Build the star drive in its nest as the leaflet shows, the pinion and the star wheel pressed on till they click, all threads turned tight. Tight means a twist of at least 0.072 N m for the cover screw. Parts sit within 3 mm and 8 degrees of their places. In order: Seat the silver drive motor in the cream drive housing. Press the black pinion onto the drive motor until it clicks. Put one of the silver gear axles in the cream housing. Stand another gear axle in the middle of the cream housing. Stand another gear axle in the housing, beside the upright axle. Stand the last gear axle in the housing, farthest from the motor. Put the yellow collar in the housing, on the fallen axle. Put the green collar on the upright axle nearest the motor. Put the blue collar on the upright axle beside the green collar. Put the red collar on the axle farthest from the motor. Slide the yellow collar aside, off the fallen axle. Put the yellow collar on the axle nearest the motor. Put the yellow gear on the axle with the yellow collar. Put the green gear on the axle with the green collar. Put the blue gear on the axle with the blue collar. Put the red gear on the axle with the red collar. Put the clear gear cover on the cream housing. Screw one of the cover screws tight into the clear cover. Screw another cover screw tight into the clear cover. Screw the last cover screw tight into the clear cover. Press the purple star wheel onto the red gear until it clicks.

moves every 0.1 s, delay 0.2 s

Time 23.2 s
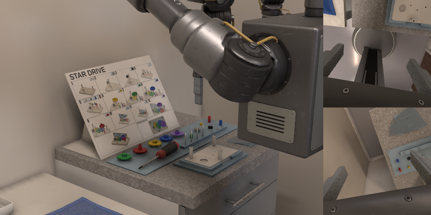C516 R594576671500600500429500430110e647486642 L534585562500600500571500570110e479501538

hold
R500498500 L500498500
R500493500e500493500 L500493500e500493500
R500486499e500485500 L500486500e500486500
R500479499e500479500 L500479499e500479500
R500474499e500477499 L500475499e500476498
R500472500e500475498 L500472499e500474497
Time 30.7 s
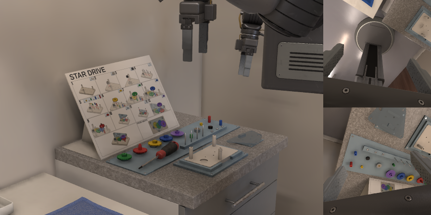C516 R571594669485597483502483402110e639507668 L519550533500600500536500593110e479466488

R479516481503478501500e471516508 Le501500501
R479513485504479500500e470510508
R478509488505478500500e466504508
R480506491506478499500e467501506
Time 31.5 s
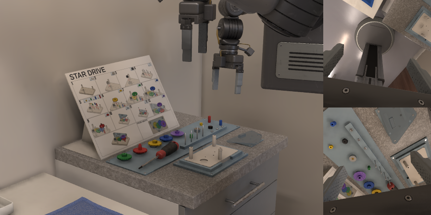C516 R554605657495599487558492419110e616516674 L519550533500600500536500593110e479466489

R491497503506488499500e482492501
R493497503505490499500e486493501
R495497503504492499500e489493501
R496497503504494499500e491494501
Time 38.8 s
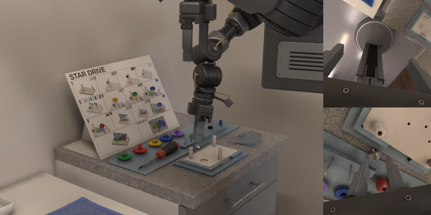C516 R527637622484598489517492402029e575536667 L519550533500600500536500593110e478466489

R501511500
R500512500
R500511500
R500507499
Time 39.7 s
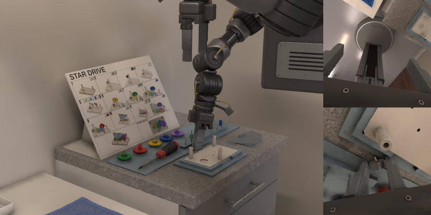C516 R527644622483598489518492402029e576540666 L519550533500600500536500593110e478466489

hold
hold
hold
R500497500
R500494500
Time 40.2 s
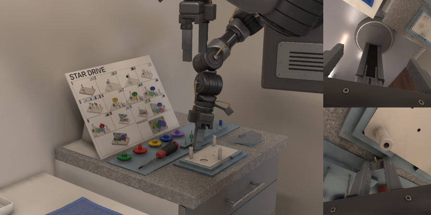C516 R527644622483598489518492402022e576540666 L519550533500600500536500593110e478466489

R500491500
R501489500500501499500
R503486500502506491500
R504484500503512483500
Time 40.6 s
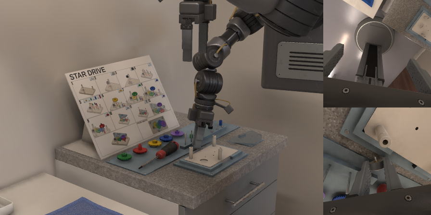C516 R527642622483598489517492402022e576539666 L519550533500600500536500593110e478466489

R504480498503515478500
R506478494503515476500e456486483
R509481488502515475500e457489480
R511486481500515476500e458492477
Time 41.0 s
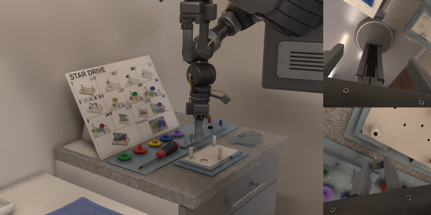C516 R529636622500600492502492400022e566535664 L519550533500600500536500593110e479466489

R512492476499515476500e460493475
R512496474497515477500e463496474
R511499472496515477500e471504475
R510500472494515477500e477509476
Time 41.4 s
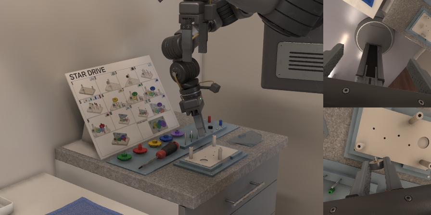C516 R533630615531594489479496402022e550531655 L519550533500600500536500593110e479466489

R510502473492515478500e479514477
R509504475491515479500e484518478
R508508480490514479500
R506510485489514480500
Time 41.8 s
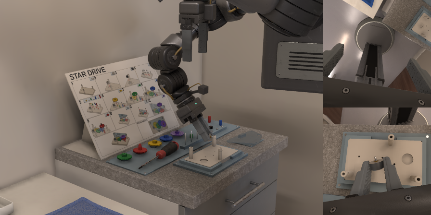C516 R537630604555579472458498409022e539534646 L519550532500600500536500593110e479466489

R503510490489513482500e485525467
R502509494490511485500e485522466
R499506497494507491500e490515474
R500505498
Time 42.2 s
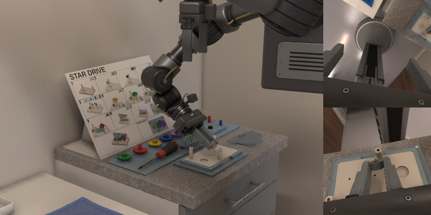C516 R539633597567555450440499420022e533545634 L519550533500600500536500593110e479466489

R501503500
hold
hold
hold
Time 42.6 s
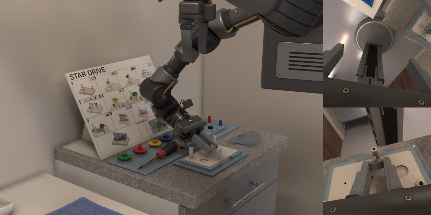C516 R539636596567547443435500424022e530549627 L519550532500600500536500593110e479466489

R499503499
R499506499
R500508500
R500508500
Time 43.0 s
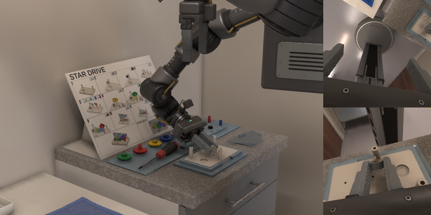C516 R539636597567547443435500424022e530550627 L519550533500600500536500593110e478466489

R500506500
R500503500500500500510
hold
hold
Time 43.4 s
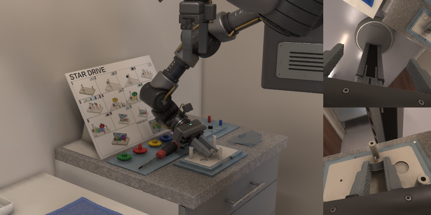C516 R539639596568547443435500424022e530552623 L519550533500600500536500593110e479466489

hold
hold
hold
R501497500503500504500
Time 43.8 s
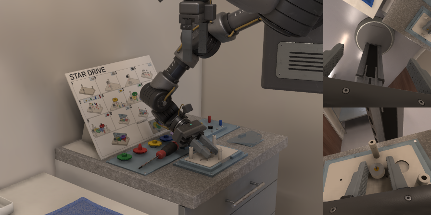C516 R539639596567547443435500424032e530552623 L519550533500600500536500593110e479466489

R501494500507500508500
R499493502510500512500
R498493502511500514500
R498494502512499515500
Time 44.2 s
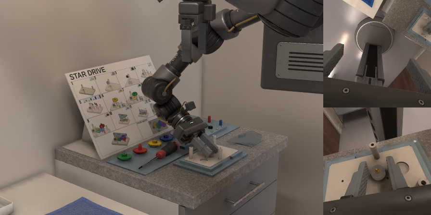C516 R539638596564555446435501424032e534550631 L519550532500600500536500593110e478466489

R498494501513497516500
R497495501513493518500
R497495501513488519503
R498496501512483520500e498483505
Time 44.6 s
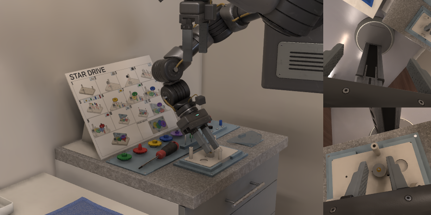C516 R539636597551576460438501422032e544543646 L519550533500600500536500593110e478466489

R499497502511479520500e494484501
R499498502509478520500
R499498501507477520500
R499498501505479520500
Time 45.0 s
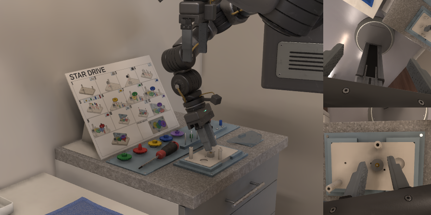C516 R538634598534593485460500408035e544537649 L519550533500600500536500593110e478466489

R499499501504481519500
R499499502503486516500
R499499501502490513500
R500500500501495507500
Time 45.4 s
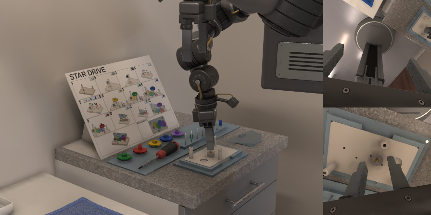C516 R537633598509600499488500401035e545535651 L519550532500600500536500593110e479466489

hold
hold
hold
R500506500
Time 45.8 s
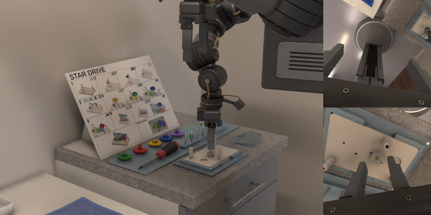C516 R537633598500600500494500400035e547536652 L519550533500600500536500593110e479466489

R500513501
R500516501
R500515500
R500509500
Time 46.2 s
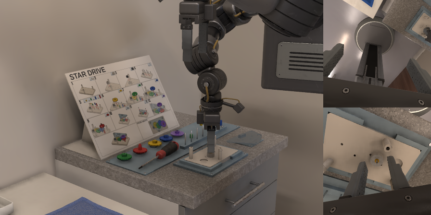C516 R537637599500600500494500400035e547538652 L519550532500600500536500593110e479466489

hold
R500500500
R500500500500500501465
hold
hold
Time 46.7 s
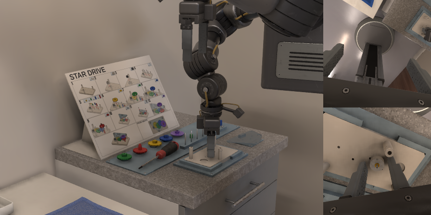C516 R537640599500600500494500400035e548541651 L519550533500600500536500593110e479466489

hold
hold
hold
R499494498500482500500e494491499
R497488496500464500500
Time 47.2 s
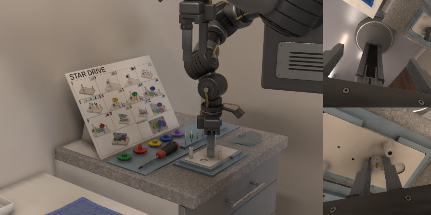C516 R537640599500600500494500400022e549541651 L519550533500600500536500593110e479466489

R490485489500455500500
R484487482500455499500
R483490482500455499500e475489481
R486494486500459500500e481490485
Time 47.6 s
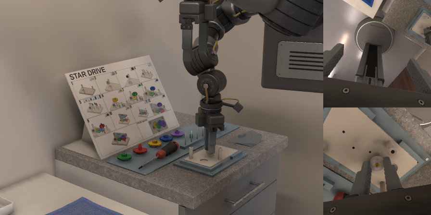C516 R535636597499600500533500406022e545537650 L519550533500600500536500593110e478466489

R493497493500473500500
hold
hold
hold
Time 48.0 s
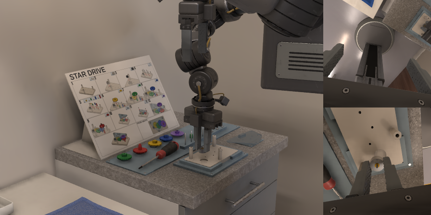C516 R529633591500600500577500437022e537534644 L519550532500600500536500593110e478466489

R502506498
R504512496
R504514497
R502513499500500501500
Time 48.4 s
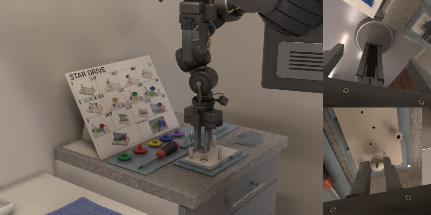C516 R530634591500600500578500438022e537534644 L519550533500600500536500593110e478466489

R501511500
R500509500
R500505500
hold
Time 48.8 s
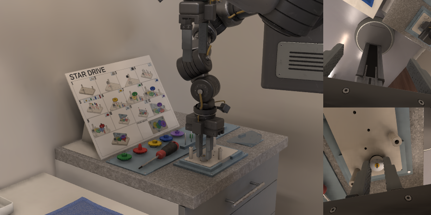C516 R531640590500600500578500438022e538539643 L519550532500600500536500593110e478466489

hold
hold
R500500500500500500510
R500500500500500500509
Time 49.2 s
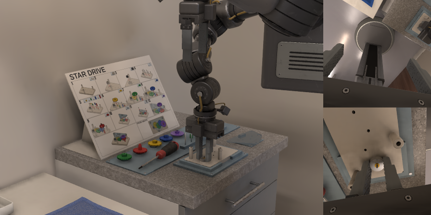C516 R531641590500600500578500438022e539540643 L519550532500600500536500593110e478466489

hold
hold
hold
hold
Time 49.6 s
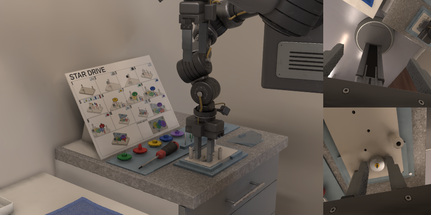C516 R531641590500600500578500438031e539540643 L519550533500600500536500593110e478466489

R500491500500500500495
R501481502
R502471513
R503469526
R506479541
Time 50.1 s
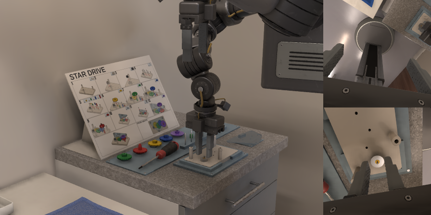C516 R531636591500600500578500438026e538538644 L519550533500600500536500593110e478466489

R508492552e540480537
R509500558
R508500559
R509500558
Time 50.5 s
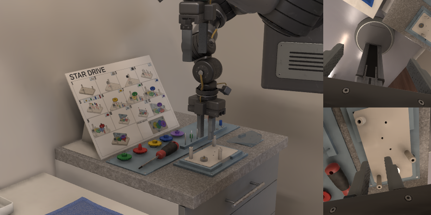C516 R534629608500600500578500438026e549528656 L519550532500600500536500593110e478466489

R508500557
R508500557
R508500558e538490514
R509500559e534490511
